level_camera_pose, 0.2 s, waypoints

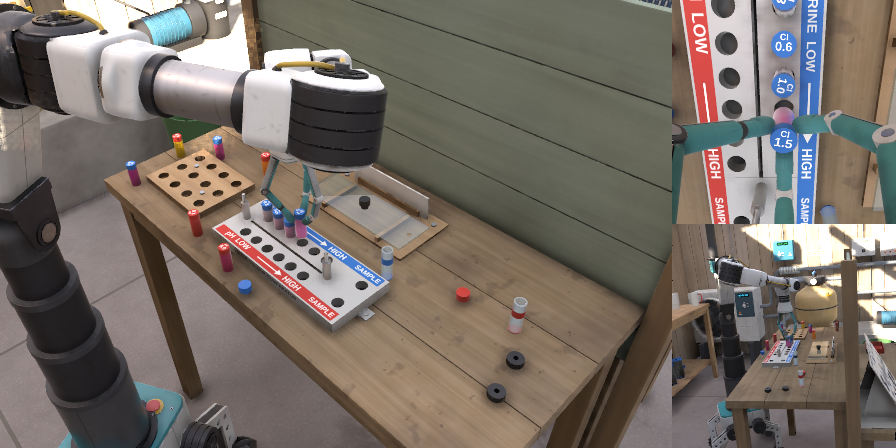R -94 722 897, 0 100 -1, 97 0 22, 16, tips 0 -15 198, 13 7 199, -12 7 198. Base. Camera 814, -2 64 77, 100 4 0
R476680474500600499597500522016t500500500i500500500m500500500 B500500500

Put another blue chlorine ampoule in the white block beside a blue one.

R476683474500600500597500522002t500512496i485490494m514491494
